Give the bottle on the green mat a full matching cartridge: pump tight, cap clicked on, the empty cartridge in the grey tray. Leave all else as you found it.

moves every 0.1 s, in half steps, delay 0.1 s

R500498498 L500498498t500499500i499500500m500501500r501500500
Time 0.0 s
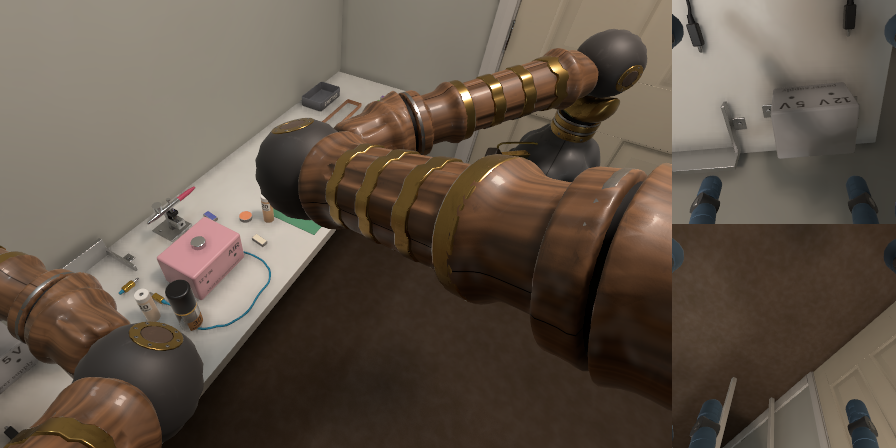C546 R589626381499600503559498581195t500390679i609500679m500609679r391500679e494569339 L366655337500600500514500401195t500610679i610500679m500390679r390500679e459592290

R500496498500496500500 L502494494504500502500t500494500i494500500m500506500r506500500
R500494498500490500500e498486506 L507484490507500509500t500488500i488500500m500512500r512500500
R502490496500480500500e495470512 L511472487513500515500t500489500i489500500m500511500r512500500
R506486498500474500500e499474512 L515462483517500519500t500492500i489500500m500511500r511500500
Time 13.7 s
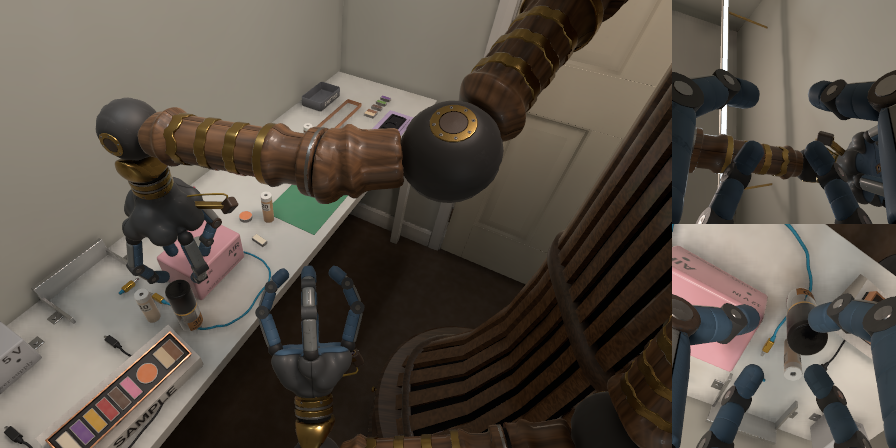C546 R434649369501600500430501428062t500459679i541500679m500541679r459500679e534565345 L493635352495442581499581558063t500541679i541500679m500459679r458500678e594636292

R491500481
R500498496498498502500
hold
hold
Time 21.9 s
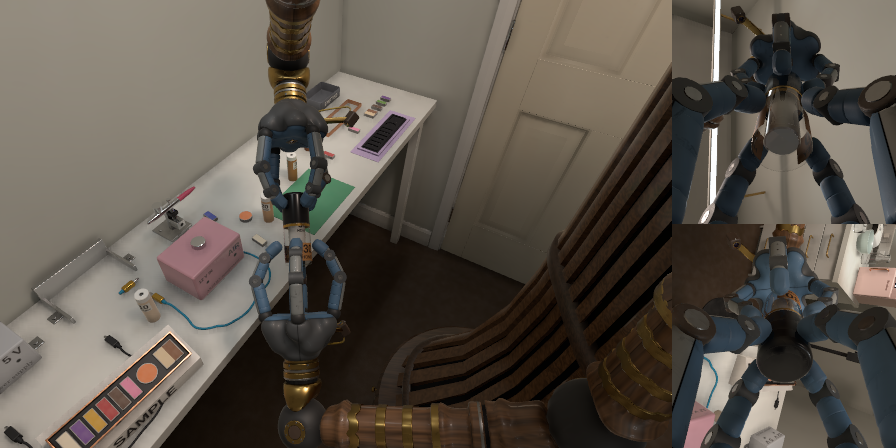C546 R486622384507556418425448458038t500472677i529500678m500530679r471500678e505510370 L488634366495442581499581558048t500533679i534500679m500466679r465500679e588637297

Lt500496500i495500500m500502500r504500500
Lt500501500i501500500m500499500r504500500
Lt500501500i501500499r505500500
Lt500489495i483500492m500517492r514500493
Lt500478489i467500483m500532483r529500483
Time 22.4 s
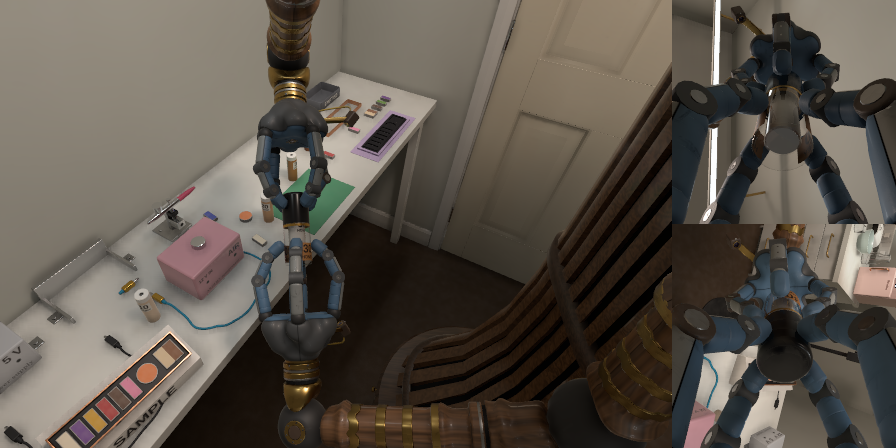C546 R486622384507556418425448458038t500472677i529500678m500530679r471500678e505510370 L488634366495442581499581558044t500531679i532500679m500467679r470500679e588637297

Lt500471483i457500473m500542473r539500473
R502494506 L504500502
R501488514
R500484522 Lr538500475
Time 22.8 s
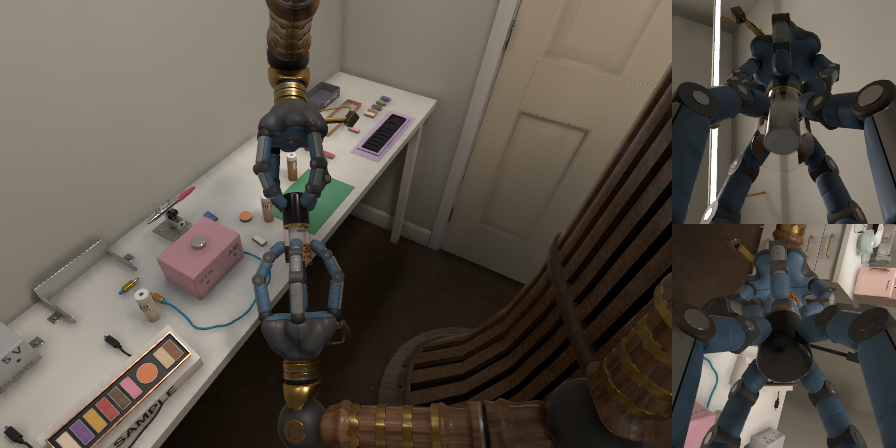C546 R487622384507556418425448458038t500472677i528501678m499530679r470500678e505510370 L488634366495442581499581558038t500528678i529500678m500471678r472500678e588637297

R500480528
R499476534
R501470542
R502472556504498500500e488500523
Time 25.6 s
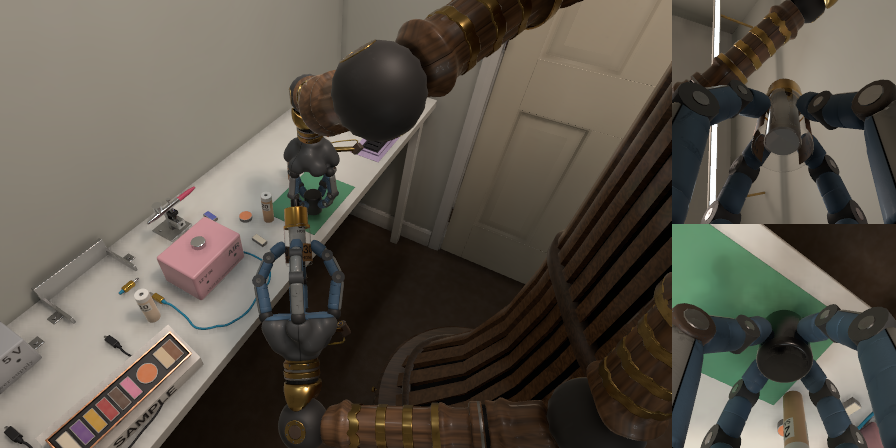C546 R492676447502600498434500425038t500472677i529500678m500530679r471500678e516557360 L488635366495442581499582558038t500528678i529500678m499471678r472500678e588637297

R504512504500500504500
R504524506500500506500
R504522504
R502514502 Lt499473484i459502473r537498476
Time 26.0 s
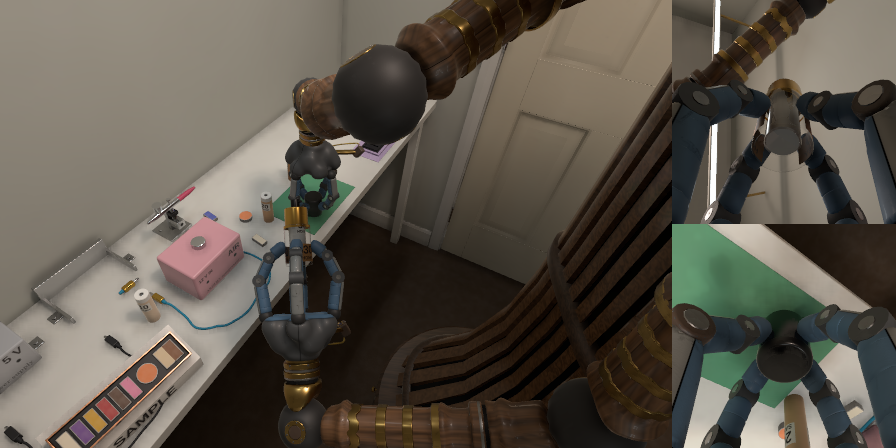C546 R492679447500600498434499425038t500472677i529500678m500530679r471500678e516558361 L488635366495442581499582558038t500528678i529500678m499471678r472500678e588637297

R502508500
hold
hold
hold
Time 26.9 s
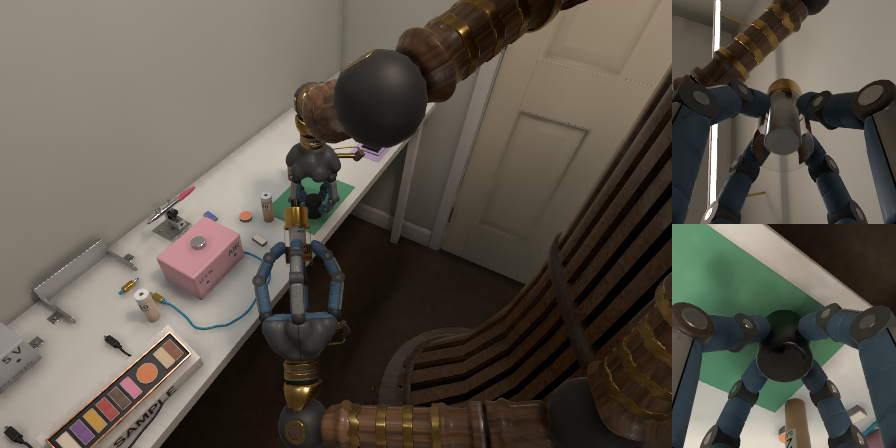C546 R492681447499600498434498425042t500470678i531500679m500532679r469500679e516559361 L488635366495442581499581558038t500528678i529500678m500471678r472500678e588637297

R504502502t500498500i502500500m500502500r498500500
Rt500492500i508500499m500507499r493500499
Rt500492501i508500500r493500500
Rt500495501i505500500r495500500
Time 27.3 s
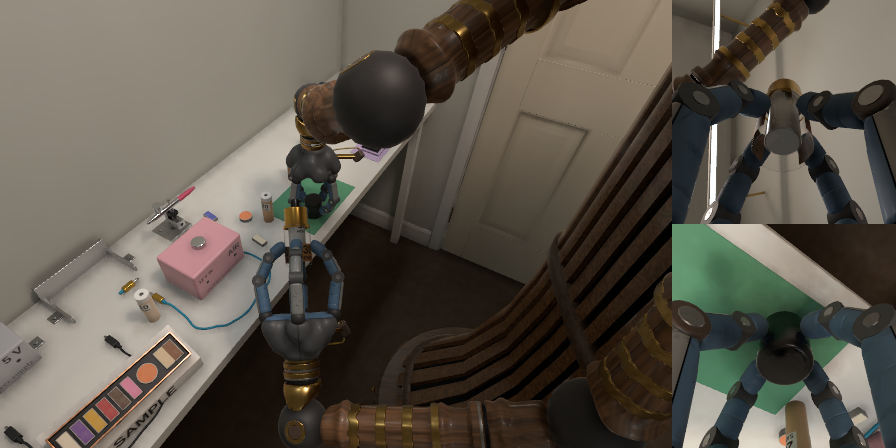C546 R492681447500600498434498425048t500467678i534500679m500535679r466500679e516560361 L488635366495442581499582558038t500528678i529500678m500471678r472500678e588637297

Rm500502501
R502486500
R502464500 Lt499472483i459501472
R502438500m500499500e499468486
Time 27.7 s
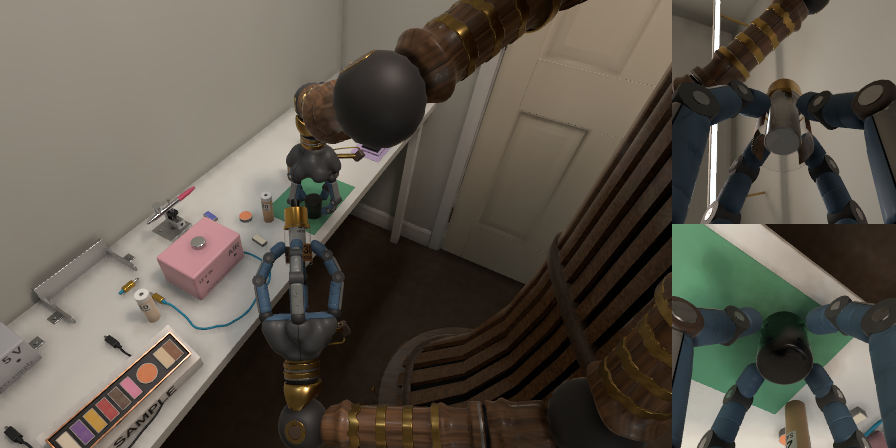C546 R492680447500600498434498425058t500461679i539500679m500540679r461500679e516559361 L488635366495442581499582558038t500528678i529500678m500471678r472500678e588637297

R502416498e497454484 Lt499472483
R499404488492502499500e486438493 Lt499473483
R496404472482502499500 Lt499473483
R495414458474502496500 Lt499473483
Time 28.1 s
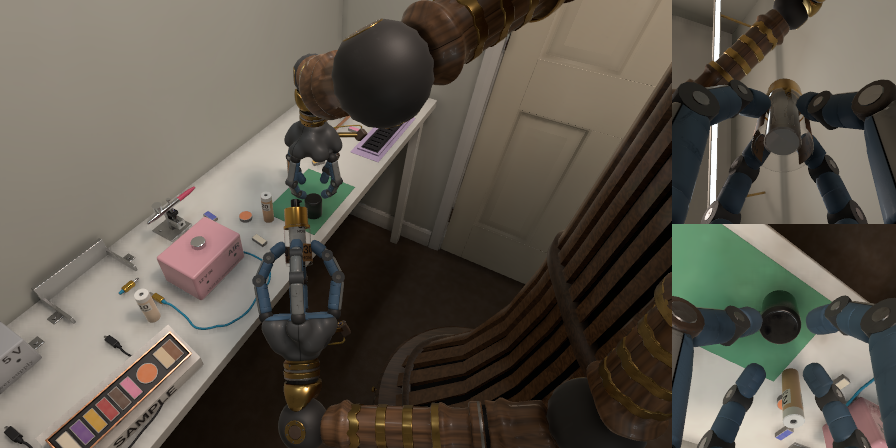C546 R492663446499600496434497425058t500461679i539500679m500539679r461500679e515548357 L488635366495442581499581558038t500528678i529500678m499471678r472500678e588637297

R494428447468502496500 Lt499473484r537498477
R492436443464502495500
R493438439460502493500
R493438439460504493500 Lt499473484
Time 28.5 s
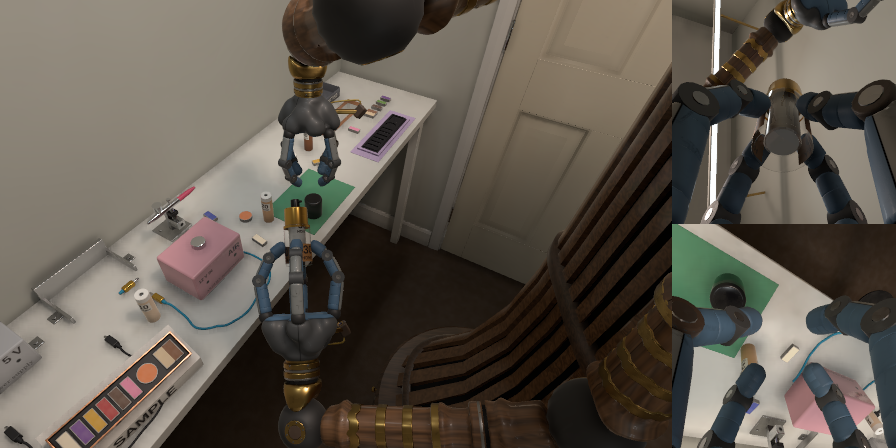C546 R490646433501597475432482429058t500461679i539500679m500539679r461500679e510531361 L488635366495442581499581558038t500528677i529500678m499471678r472500678e588637297

R493438439462504495500 Lt499473484
R495438437462502495500e481456535 Lt499473484
R493438437460502495500 Lt499473484
R493438439460502495500 Lt499473484
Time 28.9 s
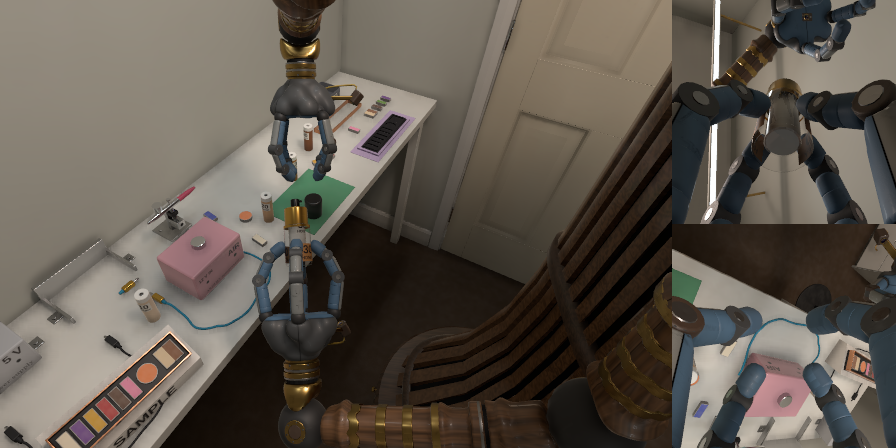C546 R488632419504586449429466438058t500461679i539500679m500539679r461500679e506519367 L488635366495442581499582558038t500528677i529500678m499471678r472500678e588637297

R493438439460502495500 Lt499473484
R493446435462502497500 Lt499473484
R495456431466502497500 Lt499473484
R499474436474502496500 Lt499473484
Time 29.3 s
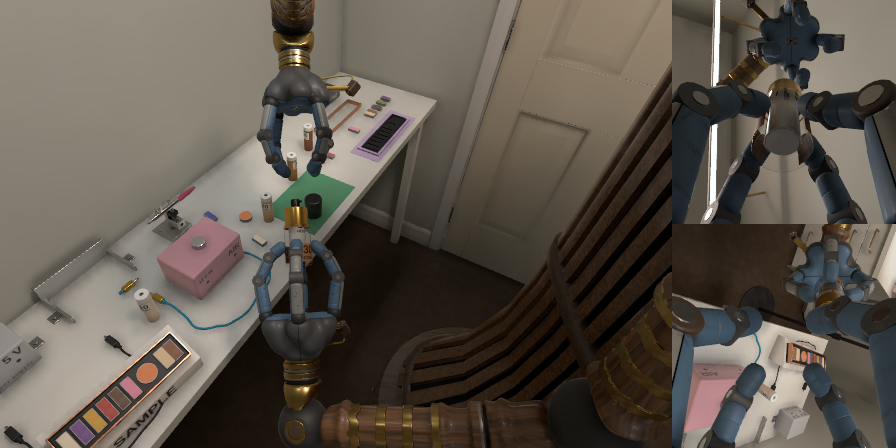C546 R486618404505568427427452451057t500461679i539500679m500539679r461500679e503509373 L488635366495442581499582558038t500528677i529500678m499471678r472500678e588637297

R502498450484502497500 Lt499473484
R502512468 Lt499473484r536497477
Lt498473484
Lt498473484
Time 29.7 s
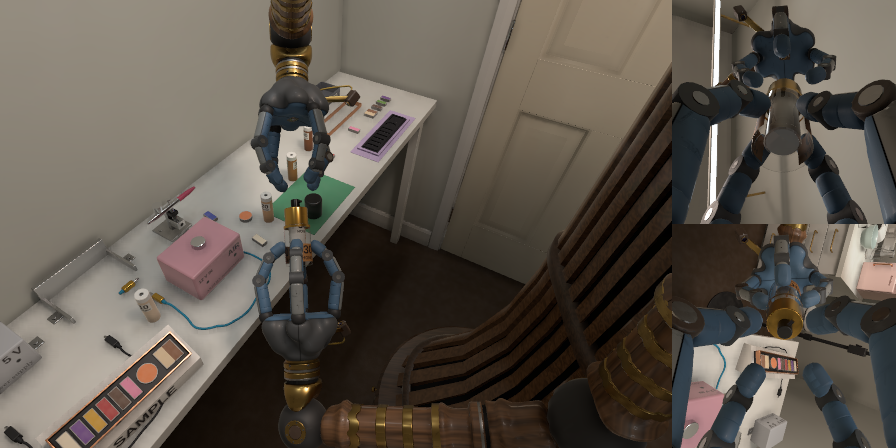C546 R486616392505559419425448458057t500461679i539500679m500539679r461500679e504507373 L488635366495442581499581558038t500528677i529500678m499471678r472500678e588637297

Lt498473484i458502472
R504498502 Lt498473484
Lt498473484
R502500498 Lt498473484r536498477
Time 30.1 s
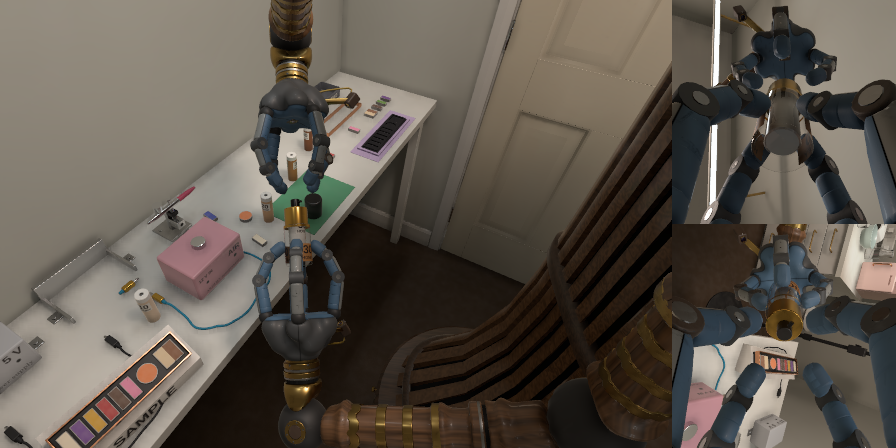C546 R486616392505558419425448458057t500461679i539500679m500539679r461500679e504507373 L488635366495442581499582558038t500528677i529500678m500471678r472500678e588637297

R503510486 Lt498473484
R506520474e508518481 Lt498473484
R507524464 Lt498473484
R505526460500500502500 Lt498473484
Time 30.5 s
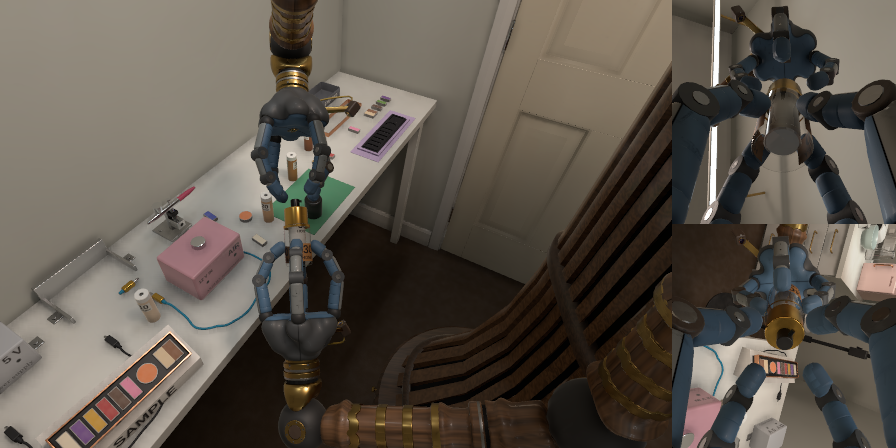C546 R486620388505558419425448458057t500461679i539500679m500539679r461500679e505509371 L488635366495442581499582558038t500528677i529500678m500471678r472500678e588637297

R505524466 Lt498473484
R506518474 Lt498473484
R505510486 Lt498473484
Lt498473484
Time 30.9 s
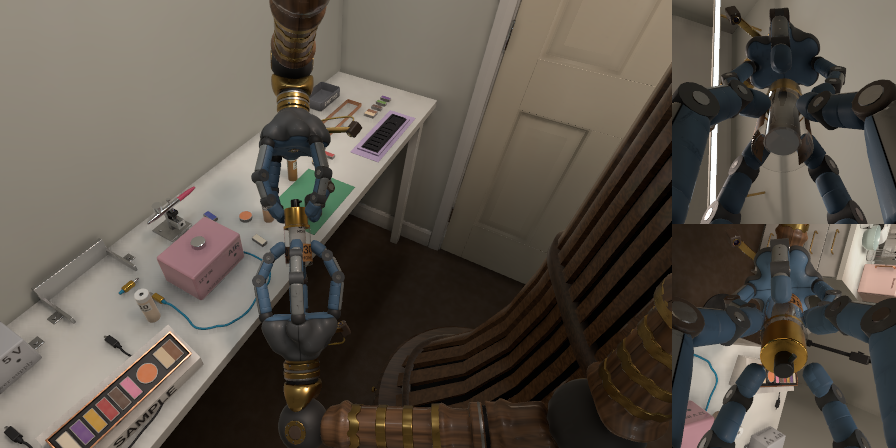C546 R487625380505558419426448458057t500461679i539500679m500539679r461500679e507511367 L488635366495442581499581558038t500528677i529500678m500471678r472500678e588637297

Lt498473484i458501472
Lt498473484
Rt500503500i498500500m500496500r502500500 Lt498473484
Rt500505500i496500500m500494500r504500500 Lt498473484
Rt500505500i496500500m500494500r504500500 Lt498473484m502540474
Rt500505500i496500500m500494499r504500500 Lt498473484
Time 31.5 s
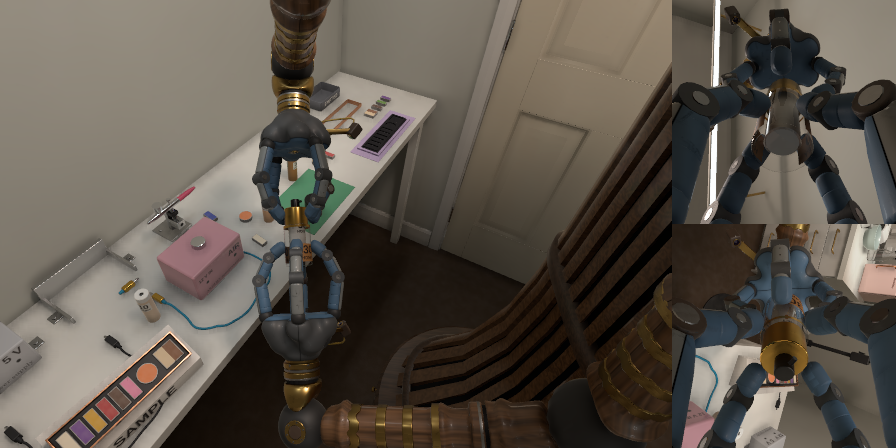C546 R487625380505558419426448458054t500463679i538500679m500537679r462500679e507511366 L488635366495442581499581558038t500528677i529500678m500471678r472500678e588637297

Rt500505500i496500500m500494499r504500500 Lt498473484
Rt500505500i496500500m500495500r504500500 Lt498473484
Rt500505500i495500500m500495500r505500500 Lt498473484
Rt500505500i495500500m500501500r505500500 Lt498473484
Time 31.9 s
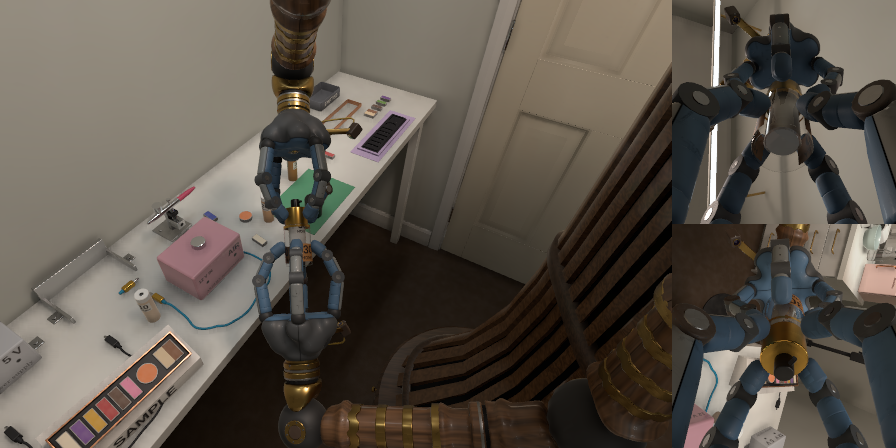C546 R487625380505558419426448458039t500471679i532500679m500530679r468500679e507511366 L488635366495442581499582558038t500528677i529500678m500471678r472500678e588637297

Rt500501500i495500500r505500500 Lt498473484
Rt500499499i495500500r505500500 Lt498473484
Rt500502499i499500499m500498499r501500499 Lt498473484
Rt500513494i484500492m500482492r516500492 Lt498473484
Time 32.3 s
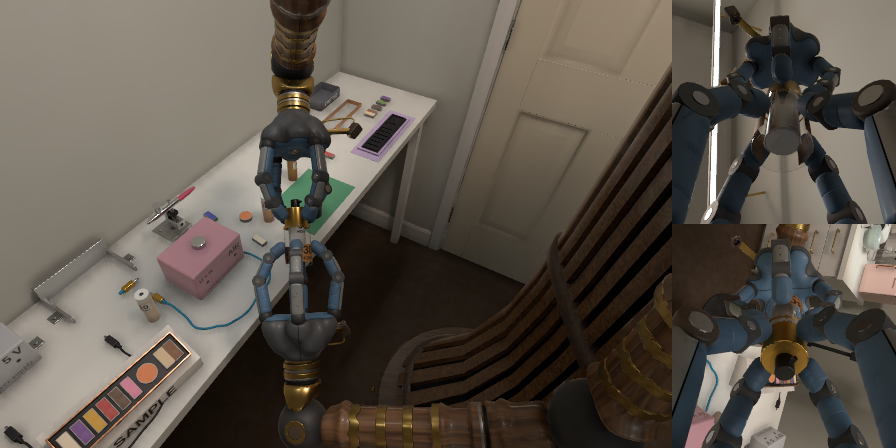C546 R487625380505558419426448458038t500472679i528500679m500530679r471500680e507511366 L488635366495442581499581558038t500528677i529500678m500471678r472500678e588637297

Rt500524488i469500481m500468482r531500481 Lt498473484
Rt500530482i460500472m500459473r541499472 Lt498473484
R502498502498498502500t500527484i464500476m500463477r537499476 L502498502500504494500t498473484
R502498502497488516500t500521489i471499483m500470483r529499483 L502498502500522468500t498473484
R502498502498478532500t500522487i470499481m500468481r532500481 L502498502503544440500t498473484
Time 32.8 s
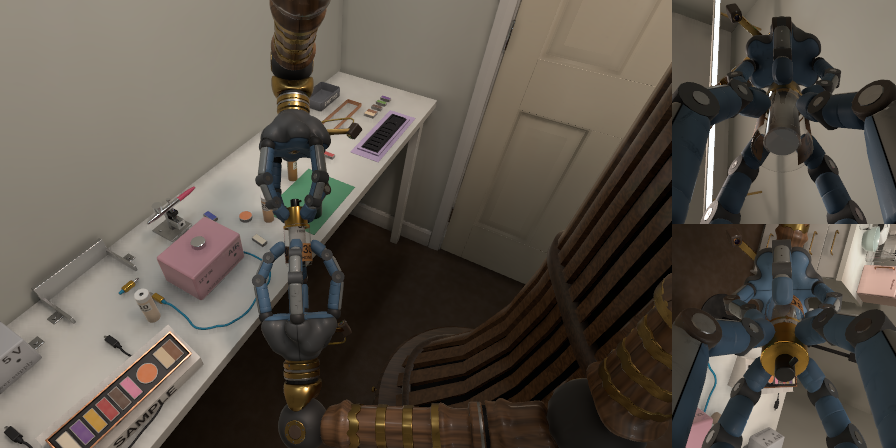C546 R487625380505558419428446457032t500475678i525501678m499528678r473500678e507511366 L488635366494442581506581558038t500528677i529501678m501471678r472499678e588637297

R502498502497474538500t500525485i467497479m503464478r536502477 L504498500506552426500t498473484i458499471r536500477
R502498502497472540500t500528482i464496475m505461474r541503472 L504498500506554424500t498473484m498541474r535501478
R502498502497472540500t500529482 L502498502506554424500t498473484
R502498504497474538500 L502498502506552424500t498473484
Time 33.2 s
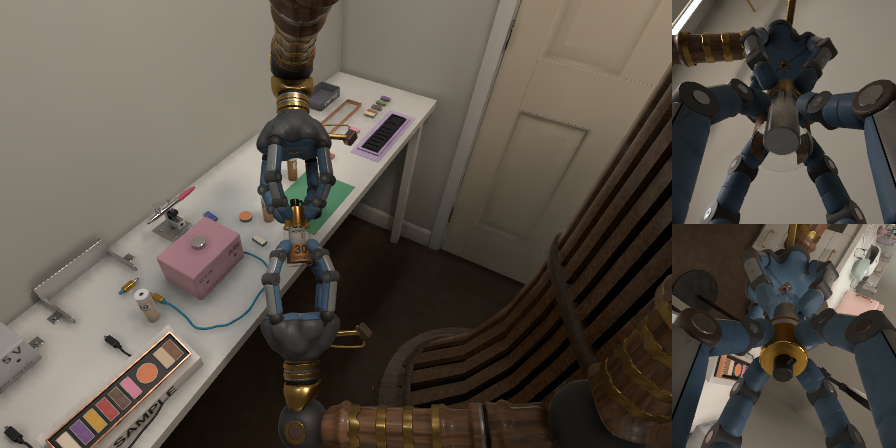C546 R487625380506558419456428446032t500475678i525501677m499527678r473500678e507513365 L488634366495442582567558546038t500528677i529501678m501471678r472499677e588637296

R504498504497474538500e503520490 L502500502506552426500t498473484m500540474e494498494
R504498502497474538500 L502500502506554426500t498473484r536499477
R504498502497474536500 L502500500506554426500t498473484
R502498502497474536500 L502498500504552426500t498473484
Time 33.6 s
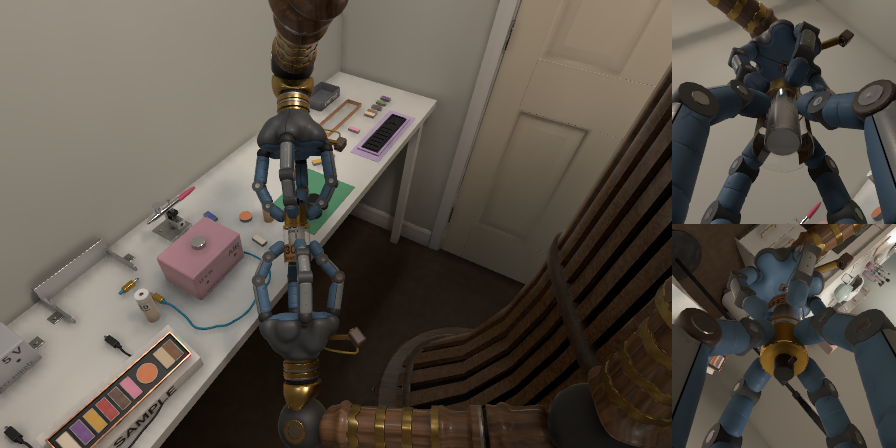C546 R487625380505558419490419442032t500475678i525500678m500527678r473500678e509517363 L488635366495442581599506511038t500528677i529500678m500471678r472500678e588637295

R502498502497472538500e493492512 L502498502504552424500t498473484r537499477
R504496502497472538500m500461475r539501474e491486517 L502498502506554424500t498473484i459500472
R504496504497474536500 L502498502506554426500t498473484
R504498502497474536500 L502500502504552426500t498473484r537499476
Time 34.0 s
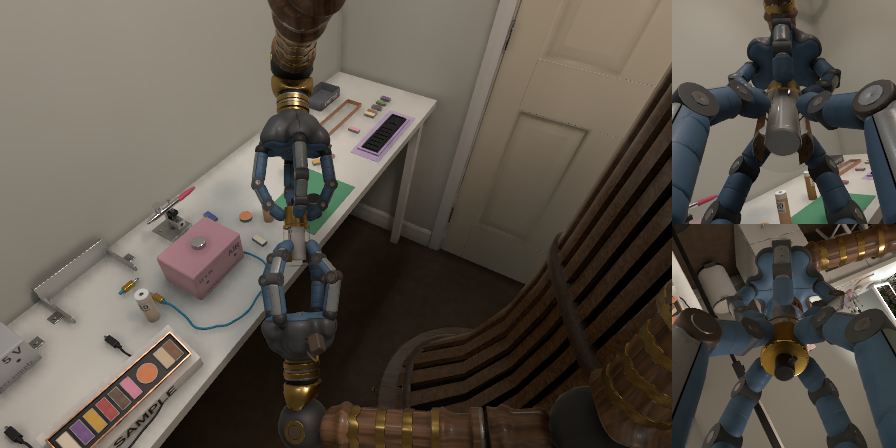C546 R487625380505557418526420445032t500475678i526500678m501527678r473501678e508516364 L488634366494442581582451471038t500528677i529500678m499471678r471500678e588637294

R502496500497472538500 L502500500504552426500t498473484
R504496500497472538500 L502500500506552426500t498473484e494496494
R504496502497474536500e493492512 L502500502504552426500t498473484m502541473
R502498504495474536500e486484523 L502500504504554426500t498473484
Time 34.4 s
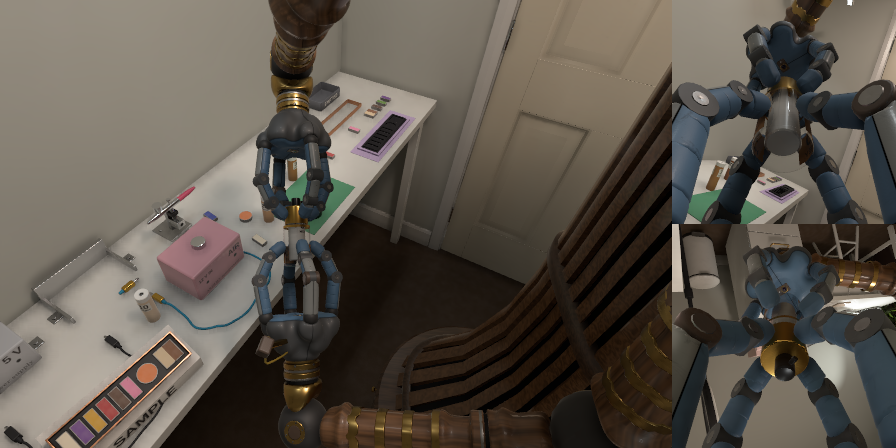C546 R487625380505558419558432456032t500475678i526500678m501527678r473501678e509518362 L488634366494442581526421445038t500528677i529499678m499471678r471500678e588637293

R502498504495472538500 L502500504504554424500t498473484i459501472r538498476
R502496504497472538500 L502500504504554422500t498473484
R504496500497472538500t500529481i462500475m500461474r538500474 L504498502504554422500t498473484
R504496500497472540500 L504498500504556422500t498473484
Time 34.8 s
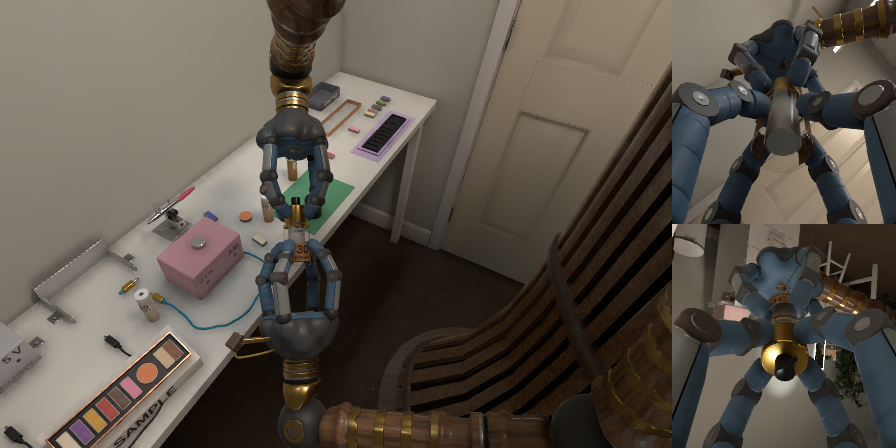C546 R487625381506557418583452472032t500475678i526500678m501527678r474501678e508517363 L488635367494442581455429446038t500528677i529500678m499471678r471500678e587637291

R504496502497472540500e495492508 L504498500504556422500t498473484
R502498502495472538500e489482519 L502500502504554422500t498473484e493498487
R502498504495474536500 L502500504503550428500t498473484
R502498504498484522500 L502500502503532456500t498473484m503541473
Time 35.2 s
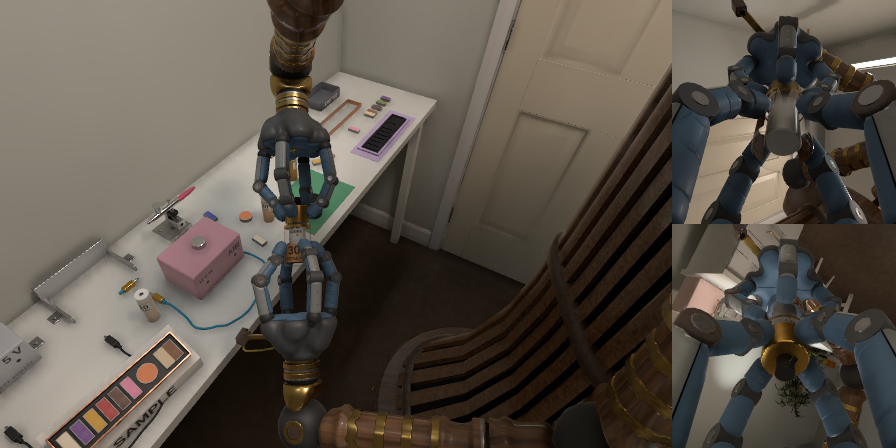C546 R487624381506557418597479493032t500475678i526500678m501527678r474501678e508516364 L488635366494443582407474475038t500528677i529500678m499471678r471500678e587636289

L502498500501510486500t498473484
Rt500527483i465500477m499463476r535499477 Lt498473484
Rt500522487i472500484m499471483r528499484 Lt498474484m502541473
Rt500516491i479500489m499478488r521499489 Lt498474484
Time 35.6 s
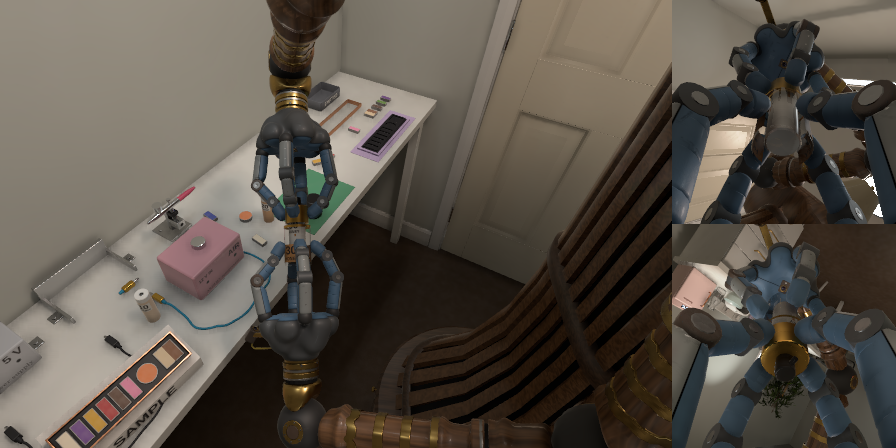C546 R487624381506557418599485497032t500475678i526500678m501527678r474501678e508516364 L488635366495442581402486484038t500528677i529500678m499471678r472500678e586636288

Rt500506498i492500497m500492497r508500497 Lt498474484
Rt500499500i500500499m501500500r500501500 Lt497473484
Ri501500500m500501500r499500500 L504498502t497474484
Rt500499499i501500499m500501499r499500499 Lt497474484i460501473
Rt500499499i501500499m500501499r498500499 Lt497474484r538498475
Rt500494500i505500500m499505500r494500500 Lt497474484
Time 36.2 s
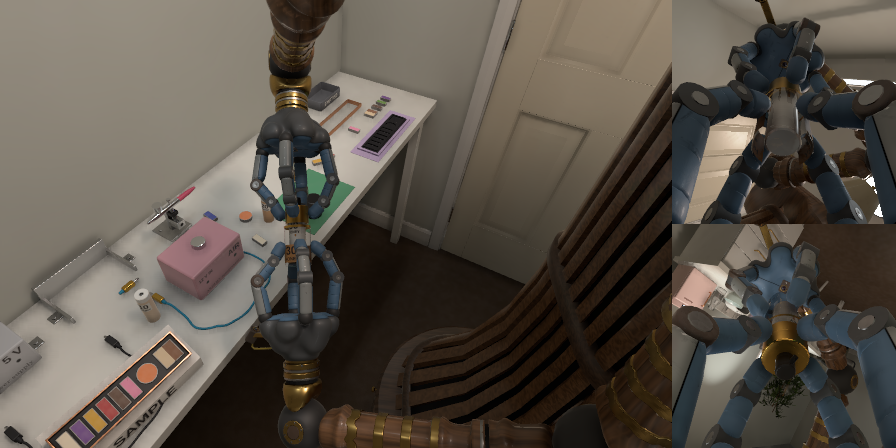C546 R487624381506557418599485497038t500472679i529500679m501530678r471501678e508516364 L488635366494442582402486483038t500528677i529500678m499471678r472500678e586636288

Rt500490500i508500500m499509500r492499500 Lt497474484
Rt500492501m499507501r494499501 Lt497474484
Ri504500500m499502500 Lt497474484
R502498500500504496500 L502498502500496504500t497474484
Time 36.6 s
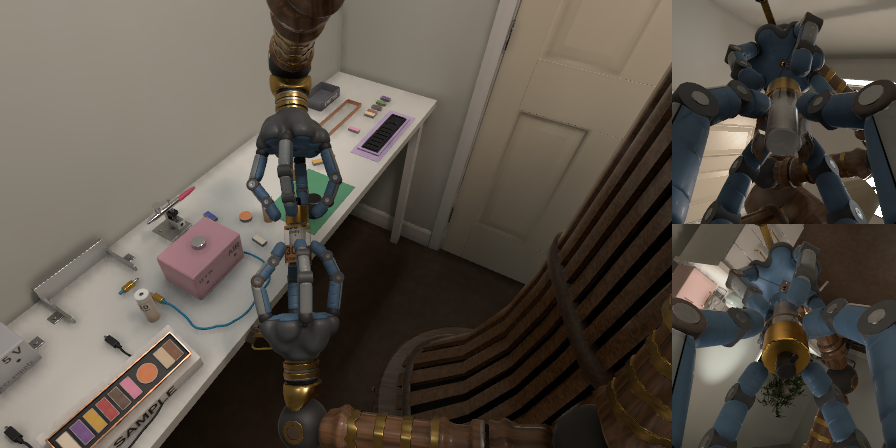C546 R487624381506557418599485497054t500463679i536500678m500537678r464500678e508516364 L488635366494443582402486483038t500528677i529500678m499471678r472500678e586636288

R504498500502522472500m500499500 L502498502498476532500t497474484m503541473
R504500502504540446500 L502496502495456564500t497474485
R502500504505546434500 L502496502494446578500t497474485
R502498504505548430500 L502498502494444578500t497474485
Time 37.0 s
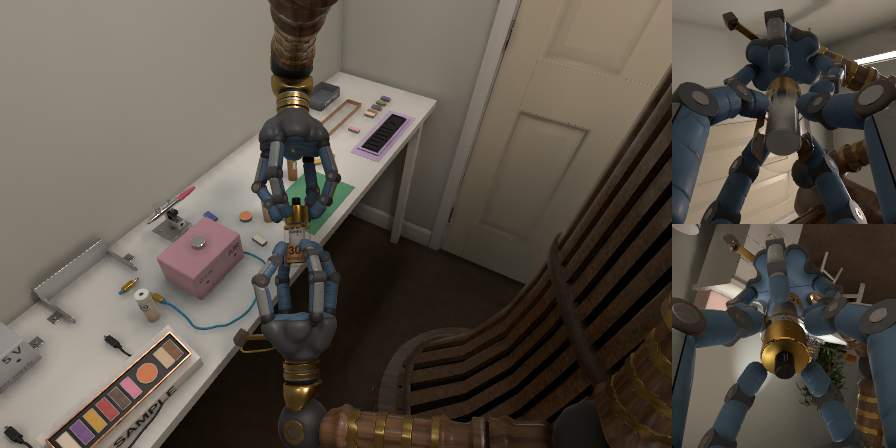C546 R487624381505557418588458477054t500463679i537500678m500537678r464500679e507514365 L488635366494442582418456463038t500528677i529500678m500471678r472500678e587636289

R504498502505548430500 L502498502494446578500t497474485
R504498502505548432500 L504498502494446580500t497474485
R504498500505548432500 L504498500494446578500t497474485
R502498500505548434500 L502496502494446576500t497474485e498500504
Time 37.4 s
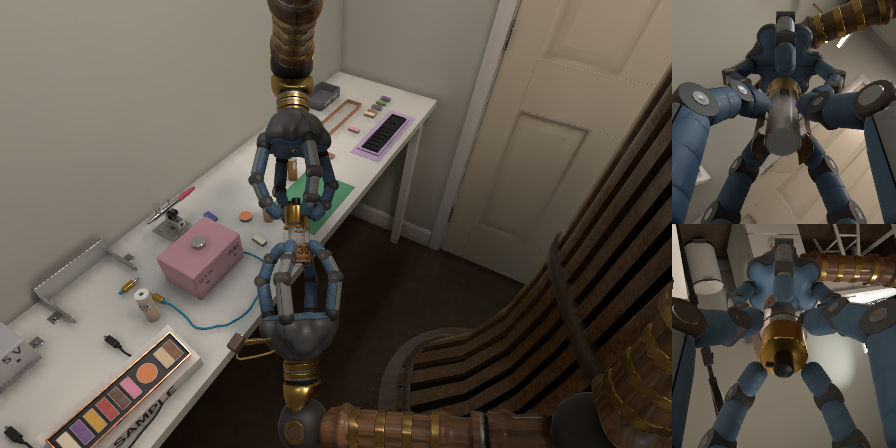C546 R487624381505557418540424449054t500463679i537500678m500537678r464500679e505509370 L488635366494443582479421443038t500528677i529500678m500471678r472500678e587636292

R502498502505546434500 L502496502494448576500t497474485
R502498502505546434500e495492512 L504498502494448576500t497474485
R502498502505546434500 L502498502494448574500t497474485
R504498502505546434500 L502498502494448574500t497474485
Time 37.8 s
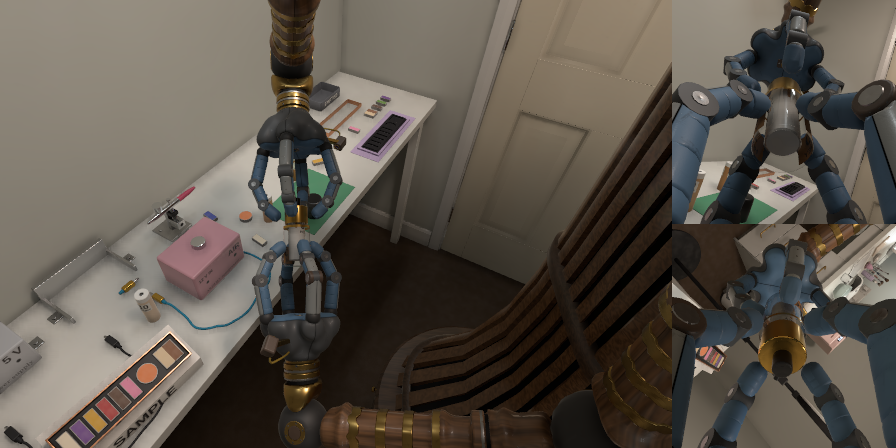C546 R487624381505558418478421443054t500463679i537500678m500537678r464500679e504506373 L488635366494443582549427452038t500528677i529500678m500471678r472500678e588636293

R504498502505546434500 L502496502494448576500t497474485
R504498502505546434500 L504496502494448576500t497474485
R502498502505546436500 L502498502494448576500t497474485
R502498500505546436500 L502498502494448576500t497474485
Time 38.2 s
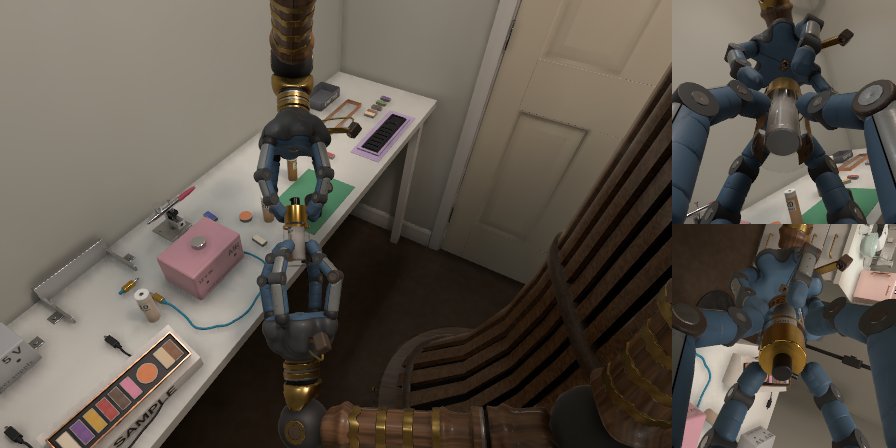C546 R487624381505558419425449458054t500463679i537500678m500537678r464500679e503503375 L488635366494443582594469485038t500528677i529500678m500471678r472500678e588637294

R502498500505546434500 L504498502496448574500t497474485
R502498502505546434500e497498508 L504498502496448574500t497474485
R502500502505546434500 L502498500494448576500t497474485i460501474r539498475
R502498502505546434500 L502498500492448576500t497474485
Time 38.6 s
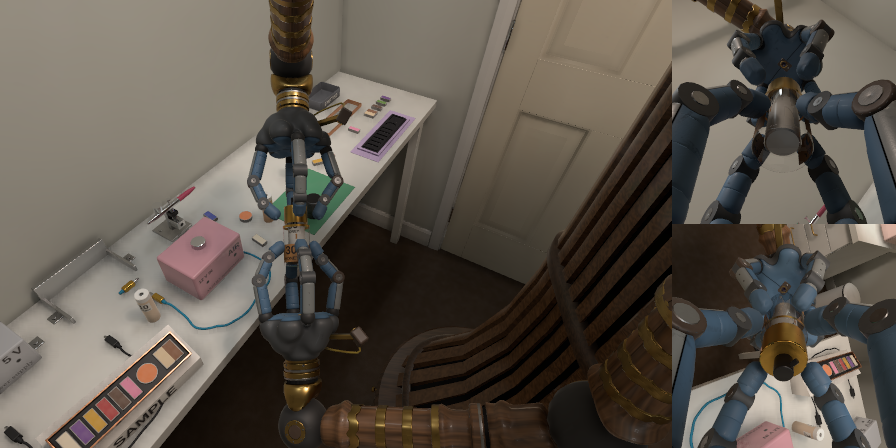C546 R487624381506558419401496490054t500463679i537500678m500537678r464500679e503500378 L488635366494442581593526525038t500528677i529500678m500471678r472500678e588637296

R502498502505546436500 L502496502494446574500t497474485
R504498500505546436500 L504496502494446574500t497474485
R504498500505546434500 L504498502494448576500t497474485e494498500
R502498502505548434500 L502498502494448576500t497474485
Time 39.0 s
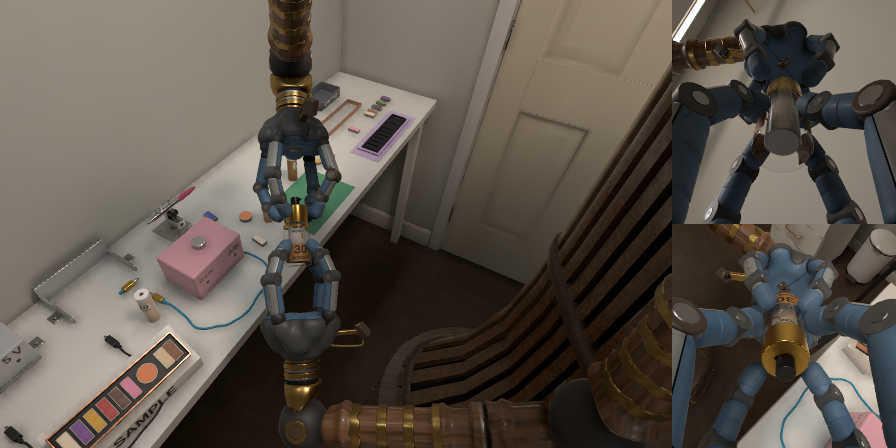C546 R487624381506558419414544525054t500463679i537500678m500537678r464500679e502499380 L488635366494442581547570553038t500528677i529500678m500471678r472500678e589637297

R500500502505544440500 L502498502495452568500t497474485
R502500502503526464500 L502498500497470542500t497474485
R504498502501508488500 L504498502499490514500t497474485
Lt497474485
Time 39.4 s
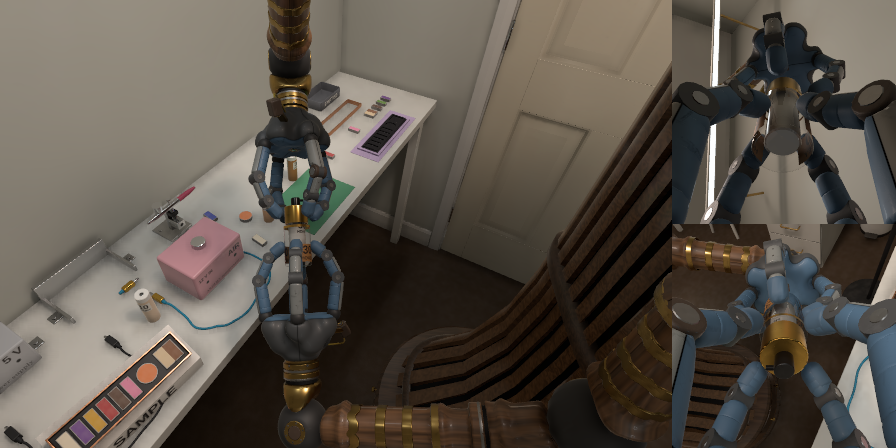C546 R487624381506558419444569545054t500463679i537500678m500537678r464500679e502497382 L488635366495442581499582558038t500528677i529500678m500471678r472500678e588637297

Lt497474485
Rt500504500i498500501m500498501r503500500 Lt497474485
Rt500506500i496500501m500496501r505500500 Lt497474485
Rt500506500m500495500r505500500 Lt497474485r539498474
Rt500506500i494500500m500494500r505500500 Lt497474485i461501474
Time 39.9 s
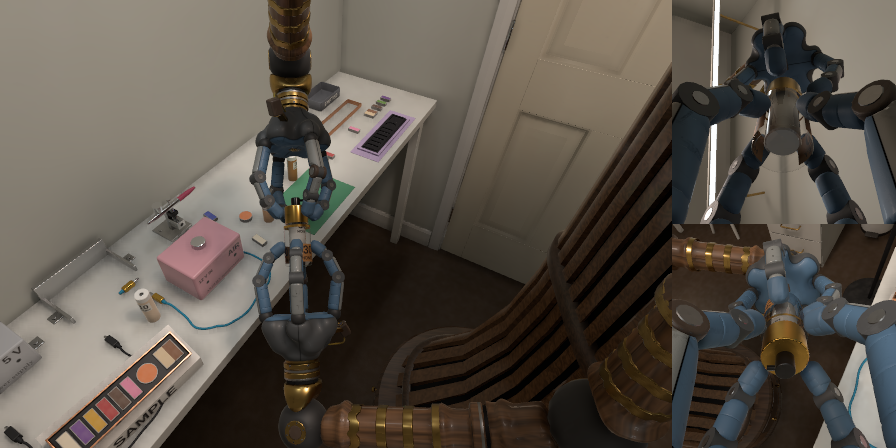C546 R487624381506558419444569545049t500466679i535500679m500535679r466500679e502497382 L488635366494442581499582558038t500528677i529500678m500471678r472500678e588637297

Rt500506500i494500500m500494500r505500500 Lt497474485
Rt500506500i494500500m500494500r505500500 Lt497474485
Rt500501500i494500500m500494500r505500500 Lt497474485
Rt500503499i497500499m500497499r502500499 Lt497474485r539499474
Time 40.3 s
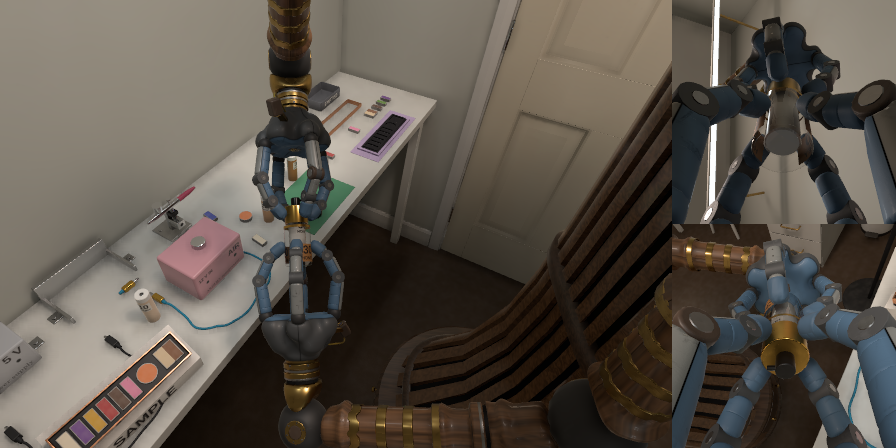C546 R487624381506558419444569545037t500473680i529500680m500529680r472500679e502497382 L488635366494442582500582558038t500528677i529500678m500471678r472500678e588637297

Rt500514493i482500490m500482490r517500491 Lt497474485
Rt500525486i468500480m500467480r532500481 Lt497474485
R502498500500498502500t500531480i459500471m500458471r541500472e500510496 L502498502500504496500t497474485
R502498502499492512500t500530481i460500472e504526478 L502498502502522468500t497474484
R502498502498484524500t500529482e511540455 L502498500505542438500t497474484
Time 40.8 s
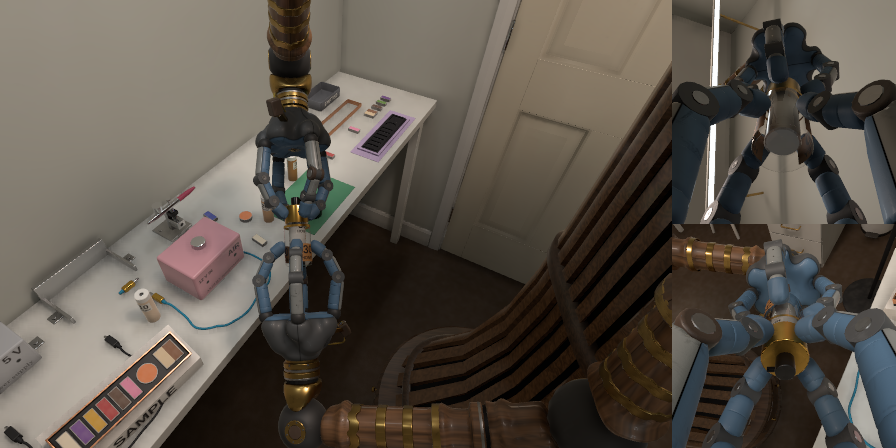C546 R487624381507558419443569545033t500475679i527500678m500528679r474500678e502498381 L488635366495442582501582558038t500528678i529500678m500471678r472500678e588637297

R504498502498480528500i461501473r539499473e514546451 L504498500505552428500t497474485m502541473
R504498502496480530500 L504498500506554426500t497474485
R502498502496480530500e501518492 L502498500506554424500t497474485
R502498504498480528500 L502500502506552424500t497474484
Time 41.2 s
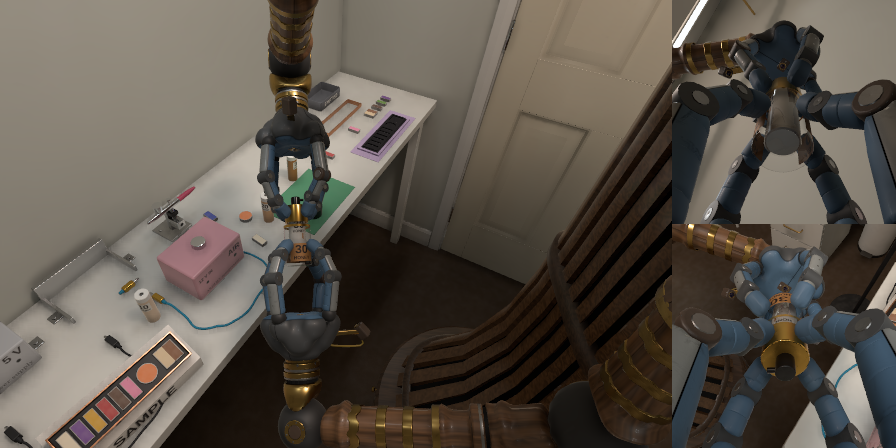C546 R487624381506558419425557535033t500475678i526500678m500528679r474500678e504505373 L488634366495442582560563549038t500528678i529500678m500471678r472500678e588637296

R502498504498480528500 L502498502506552426500t497474485
R504498504498480528500 L502498500506552426500t497474485
R504498504498480528500 L502498500506554426500t497474485
R504496502498480528500 L502498500506554426500t497474485
